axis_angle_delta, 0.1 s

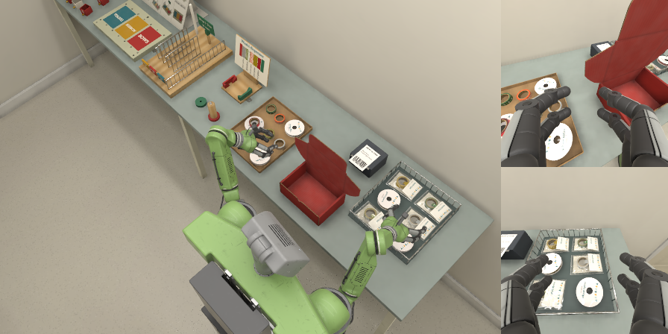R 581 -140 196, 82 0 -58, 0 -100 0, 107, tips 18 -62 147, 18 61 147, -18 61 147, -18 -61 147. L 461 460 206, 74 -35 -57, -43 -90 1, 42, tips 18 29 147, 18 -29 146, -18 -29 146, -18 29 146. Base. Camera -215 -376 1789, 29 44 -85, 74 -67 -9

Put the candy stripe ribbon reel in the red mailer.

right position: -0.1 0.0 -0.3; rotation: 0.07 1.00 0.00 0.5; gripper: 10.7; thumb: 0.0 0.0 0.0; index: 0.0 0.0 0.0; middle: 0.0 0.0 0.0; ring: 0.0 0.0 0.0
left position: 0.0 0.0 -0.1; rotation: 0.68 0.74 0.04 0.1; thumb: 0.0 0.0 0.0; index: 0.0 0.0 0.0; middle: 0.0 0.0 0.0; ring: 0.0 0.0 0.0
base: 0.0 0.0 0.0
